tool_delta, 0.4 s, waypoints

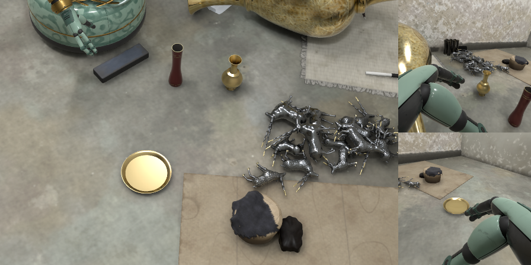R -216 1389 1265, 60 80 7, 11 0 -99, 81, tips 13 -10 103, 18 89 104, 3 90 105. L 59 1376 1578, -23 62 -75, -94 5 33, 81, tips 13 10 103, 18 -89 104, 3 -89 105. Camera 1631, 6 83 56, 100 -7 0

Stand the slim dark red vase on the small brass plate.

R475500532500500500500 L468502526500500500500
